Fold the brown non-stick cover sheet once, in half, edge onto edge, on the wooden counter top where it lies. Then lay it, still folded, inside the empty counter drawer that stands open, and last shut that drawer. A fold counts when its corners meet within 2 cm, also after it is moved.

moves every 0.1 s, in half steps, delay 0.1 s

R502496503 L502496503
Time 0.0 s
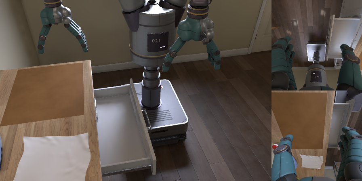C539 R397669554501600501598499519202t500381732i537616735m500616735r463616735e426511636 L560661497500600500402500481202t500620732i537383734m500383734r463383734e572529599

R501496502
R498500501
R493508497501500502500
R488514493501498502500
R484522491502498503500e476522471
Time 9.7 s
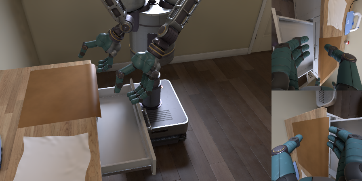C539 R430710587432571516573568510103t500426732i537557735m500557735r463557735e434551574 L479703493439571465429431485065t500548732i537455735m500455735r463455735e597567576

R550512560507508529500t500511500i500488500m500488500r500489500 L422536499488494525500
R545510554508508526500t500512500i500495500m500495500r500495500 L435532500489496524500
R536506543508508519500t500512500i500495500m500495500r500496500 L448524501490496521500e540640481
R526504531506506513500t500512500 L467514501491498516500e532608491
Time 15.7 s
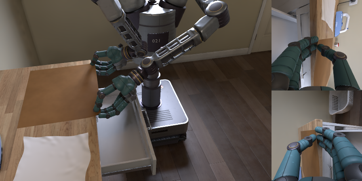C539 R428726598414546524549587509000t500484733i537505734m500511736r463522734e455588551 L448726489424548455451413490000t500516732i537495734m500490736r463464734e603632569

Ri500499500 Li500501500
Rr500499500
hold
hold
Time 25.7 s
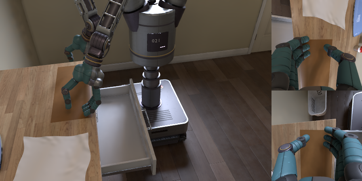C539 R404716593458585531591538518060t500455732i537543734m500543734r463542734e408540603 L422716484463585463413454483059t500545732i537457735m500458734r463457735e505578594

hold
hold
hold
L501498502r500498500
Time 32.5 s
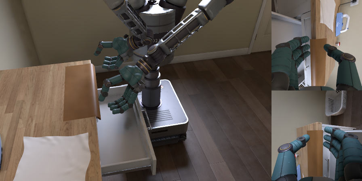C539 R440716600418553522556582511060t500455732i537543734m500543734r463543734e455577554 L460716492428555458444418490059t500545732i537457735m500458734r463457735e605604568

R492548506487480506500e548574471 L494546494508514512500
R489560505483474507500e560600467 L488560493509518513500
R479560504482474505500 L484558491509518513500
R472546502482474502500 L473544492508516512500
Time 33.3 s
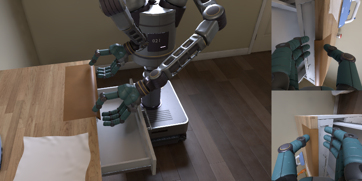C539 R427733599414549488549587509060t500455732i537543734m500543734r463543734e468605546 L448733488415549481451413491059t500545732i537457735m500458734r463457735e597638568

R471492496499496498500t500503499e472488504 L469492497t500497499i500502499m500501500r500503499
R483490499t500502500i500498500r500498500 L483490497500498500500t500498500i500503500r500503500
R494486502i500499500m500500501r500499500 L494484499t500499500i500501500m500500501r500501500
R501484502501502502500t500502500m500499500r500499500 L503482501t500498500i500501500m500501500
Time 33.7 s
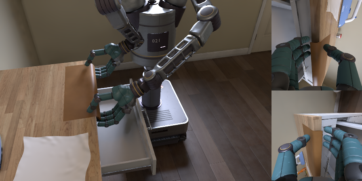C539 R422732598415550486549586509057t500456732i537541734m500542734r463541734e464602547 L443732488415550482451413490057t500543732i537459734m500458734r463459735e593637567

R507484503t500504500i500496500m500496500r500496500 L507482503497498499500t500496500i500504500m500504500r500504500
R507484503501502502500t500505500m500495500 L506484506i500505500m500505500r500505500
R506484501501504502500t500505500i500496500m500495500r500496500 L504484507498496501500t500496500m500505500
R506486501503508501500t500504500i500496500m500495500r500496500 L505484504497494499500t500496500i500505500m500505500r500505500
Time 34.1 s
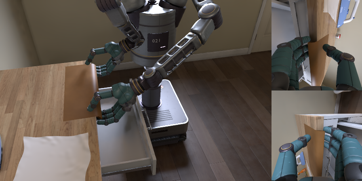C539 R423729598414550488549587509048t500461732i537538734m500538734r463538734e464599547 L444729488416549479451413491049t500540731i537463734m500462735r463463734e595634567

R507486500506510501500t500504500i500496500m500495500r500496500 L506486506497494499500t500496500i500504500m500505500r500505500
R507486500507510503500t500504500i500496500m500495500r500496500 L506484506496494501500t500496500i500505500m500505500r500501499
R507488500506512501500t500504500i500496500m500495500r500496500 L509486506494492499500t500496500i500504500m500505500r500502499
R508490502506512501500t500504500i500496500m500495500r500496500 L507486507494492499500t500496500i500505500m500505500
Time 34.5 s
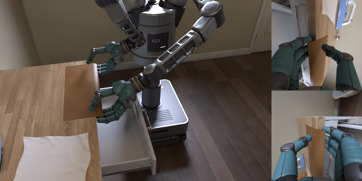C539 R424727598413549497549587509038t500465732i537533734m500532734r463533734e462593549 L445727488417549473451413491039t500535731i537469734m500468734r463464734e598631567

R506494501506512501500t500504500i500496500m500495500r500496500 L504492507497492499500t500496500i500504500m500505500
R507496500506512501500t500504500i500496500m500495500r500496500 L506496506497492499500t500496500i500505500m500505500
R506498498506512501500t500504500i500496500m500496500r500496500 L508496504494492499500t500496501i500504500m500504500
R507496500507512503500t500504500i500496500m500495500r500496500 L507496507494492499500t500496501i500505500m500505500
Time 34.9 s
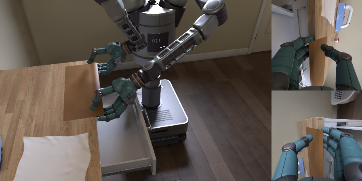C539 R425726598413549508549587509028t500470731i537528734m500526734r463528734e459589550 L446726489420549466451413491028t500531731i537474734m500474734r463463735e600629567

R507496500507512503500t500504500i500496500m500496500r500496500 L507496507494490499500t500496500i500504500m500504500
R507496500506512501500t500504500i500496500m500495500r500496500 L506496506496490501500t500495500i500505500m500505500
R506498501506512501500t500504500i500496500m500496500r500496500 L506496506496492501500t500495500i500504500m500504500
R506498501506512501500t500504500i500496500m500495500r500496500 L506496506494492499500t500495500i500505500m500505500
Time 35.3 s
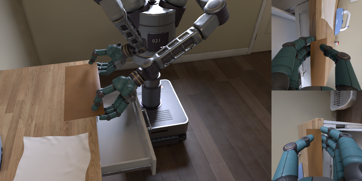C539 R427726598413547518549587509018t500474731i537524734m500521734r463523734e457588550 L447726489423548459451413491018t500526732i537479734m500479735r463463735e601629568

R507498500504508499500t500504500i500496500m500496500r500496500 L506496506t500495500i500504500m500504500
R506498501502504499500t500504500i500496500m500495500r500496500 L503496505498496501500t500495500i500505500m500505500
R505496504t500504500i500496500m500495500r500496500 L506496501500498500500t500495500i500505500m500505500
Rt500504500i500496500m500495500r500496500 L505496504t500495500i500505500m500505500
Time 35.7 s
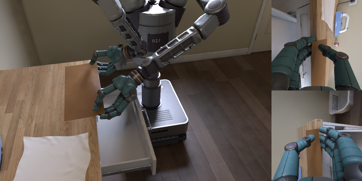C539 R428726598414546523549587509008t500479731i537519734m500515735r463519734e456588551 L448726489424547455451413490007t500520732i537485735m500485735r463463735e602629568

Rt500504500i500496500m500495500r500496500 Lt500495500i500505500m500505500
Rt500504500i500496500m500495500r500496500 Lt500495500i500505500m500505500
Rt500504500i500496500m500495500r500501500 Lt500495500i500505500m500505500
Rt500504500i500496500m500495500r500501500 Lt500495500i500505500m500506500
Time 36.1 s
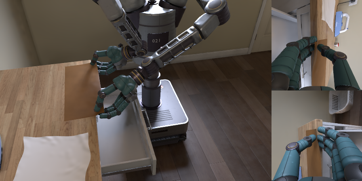C539 R428726598414546523549587509000t500483732i537514734m500511735r463516735e456588551 L449726490424548455451413490000t500516733i537491735m500488736r463463735e602628568

R502496503t500505500i500496500m500494499 Lt500494499i500505500m500507499
Rt500502500i500496500m500497499 Lt500496498i500501500m500505498r500502500
Rt500501499i500496500 Lt500494497i500501499m500506497r500504499
Ri500496500
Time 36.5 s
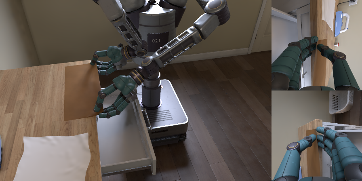C539 R428726598414546523549587509000t500483733i537510734m500511736r463517734e456588551 L449726490424548455451413490000t500515733i537494734m500488736r463465734e602628568

Ri500495500 Lt500494498r500502500
Rt500504499i500501500m500496499r500499500
Rt500505498i500501499m500496498
hold
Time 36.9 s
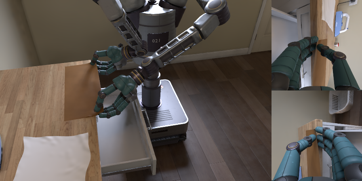C539 R428726598414546523549587509000t500483732i537508734m500511736r463516734e456588551 L449726490424548455451413490000t500515733i537494734m500488736r463467734e602628568

hold
hold
Rt500504499
hold
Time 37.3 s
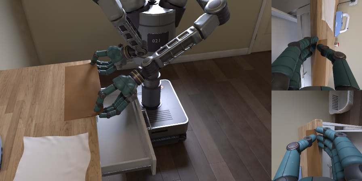C539 R428726598414546523549587509000t500483732i537508733m500511736r463516734e456588551 L449726490424548455451413490000t500515733i537494734m500488736r463467734e602628568

hold
hold
hold
L504494502
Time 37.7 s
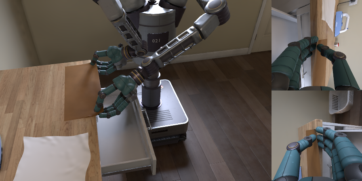C539 R428726598414546523549587509000t500483732i537508733m500511736r463516734e456588551 L449726490424548455451413490000t500515733i537494734m500488736r463467734e602628568

hold
hold
hold
hold
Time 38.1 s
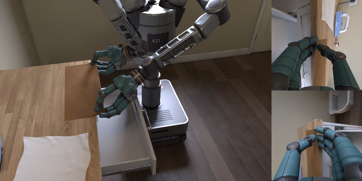C539 R428726598414546523549587509000t500483732i537508733m500511736r463516734e456588551 L449726490424548455451413490000t500515733i537494734m500488736r463467734e602628568

hold
R503490501502500496500e484490506 L501490502501500497500
R504480499502500492500e473468513 L503480501500500493500
R503466498503502483500e457434529 L503466498503500486500
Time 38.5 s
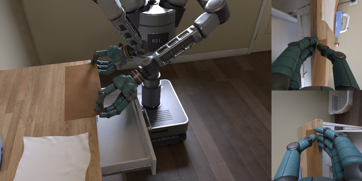C539 R429725597416549523552585510000t500483732i537508733m500511736r463516734e454585552 L449725489425549455449414490000t500515733i537494734m500488736r463467734e601623567

R505456497505502475500e437410547 L507456496504500481500
R506448494506500472500e414400562 L507446493505500475500
R506444491504500471500e413398575 L509444492506500472500
R505442489506502472500 L509440489506500472500
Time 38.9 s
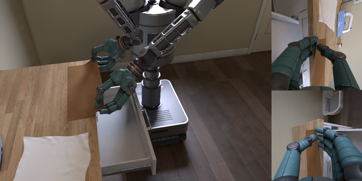C539 R430715596427564525568572513000t500483732i537508734m500511736r463516734e438563565 L451716488433561457438423488000t500515733i537494734m500488736r463467734e586594566

R507440488506502472500 L509438489506500472500
R509440489507502471500 L511438488506500472500
R509438489506502472500 L512434485504498471500
R508438487506502472500 L514432486504498471500
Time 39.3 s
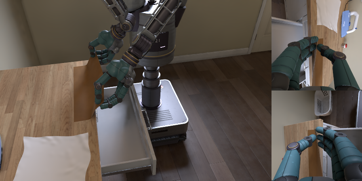C539 R433704593443577529582555516000t500483732i537508734m500511736r463516734e428541586 L453705485444573460425435486000t500515733i537494734m500488736r463467734e563566575

R513438487507500471500 L516430484504498471500e361414573
R521436484508500468500 L522432483505498468500e364436574
R529440483507502467500 L531438482504498466500e369454570
R538452484505502468500 L539444483502498467500e388472560
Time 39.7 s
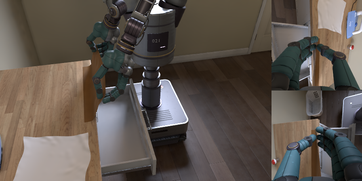C539 R437691590462587533592533518000t500483732i537508734m500511736r463516734e424525607 L458692482460584464414452484000t500515733i537494734m500488736r463467734e541550589

R552470487506502469500 L553464489502498467500e410490545
R565488493507502474500 L565486493503498469500e435502532
R575504498506502477500 L574502496504498473500
R580518504504500481500 L580516502502498477500
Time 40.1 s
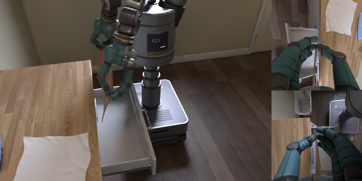C539 R451688588480591536597514519000t500483732i537508734m500511736r463516734e423523612 L472689480478592467406471483000t500515733i537494734m500488736r463467734e529548595

R582526508502500484500e487534458 L582524508501498483500
R581530513501502487500 L580530516501498487500
R580534516502502489500 L582532518502500489500
R582536518502502492500 L580534516501500490500
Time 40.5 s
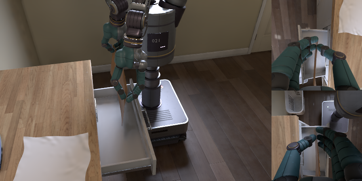C539 R468695590488592538598505519000t500483732i537508734m500511736r463516734e422530602 L489695482487594468404480482000t500515733i537494734m500488736r463467734e530547595

R582536518500500493500 L579534514502498492500
R580536516499500491500 L579534517502498492500
R579536517501502490500 L577534518502500492500
R577536518501502490500 L574534518502500492500
